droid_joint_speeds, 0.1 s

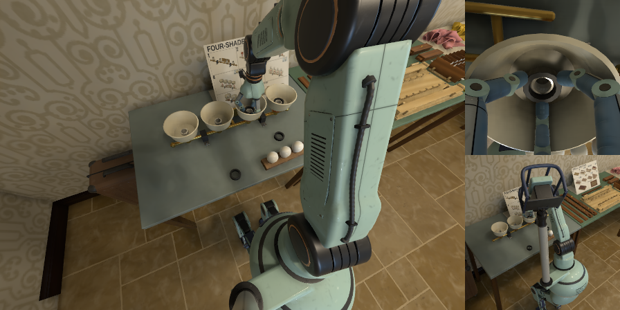R joints 9 21 96 2 53 104, 480 -78 109, -1 0 -100, -41 -91 0, 41, tips 0 -29 146, 25 14 146, -25 14 146. Torso joints 196. Base. Head -22 62. Camera 36 186 625, 44 -18 -88, -38 -93 0

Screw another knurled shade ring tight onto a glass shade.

[0.02, 0.00, 0.01, 0.07, -0.01, 2.04, 0.82, 0.000, 0.000, 0.000, 0.000, 0.000, 0.000, 0.000, 0.000, 0.000, 0.000, 0.000, 0.000, 0.00, 0.00, 0.00]
